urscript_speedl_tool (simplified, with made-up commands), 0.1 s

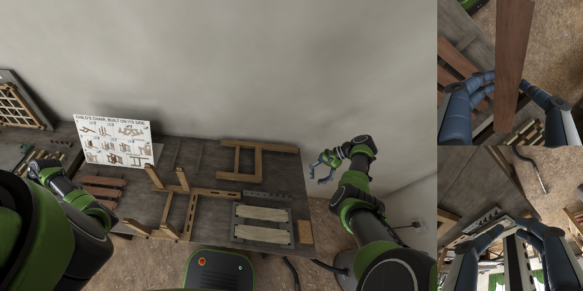R 469 806 368, -29 86 -43, 76 -6 -64, 18, tips 0 -18 146, 12 17 146, -12 17 146. L -714 813 222, -6 97 -25, -77 -20 -60, 35, tips 0 22 144, 12 -30 146, -12 -31 146. Base. Head 8 55. Camera 1770, 0 82 57, 100 0 0

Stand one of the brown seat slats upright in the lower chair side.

right: speedl(in_tool([-0.002, -0.007, -0.001, 0.00, 0.00, 0.00]), a=5)
right: rq_move(218)
right: set_thumb([0.000, 0.000, 0.000])
right: set_index([0.000, 0.000, 0.000])
right: set_middle([0.000, 0.000, 0.000])
left: speedl(in_tool([-0.009, 0.001, 0.006, 0.00, 0.00, 0.00]), a=5)
left: rq_move(213)
left: set_thumb([0.000, 0.000, 0.000])
left: set_index([0.000, 0.000, 0.000])
left: set_middle([0.000, 0.000, 0.000])
set_base([-0.054, -0.103, 0.00])
set_head([0.00, 0.00])
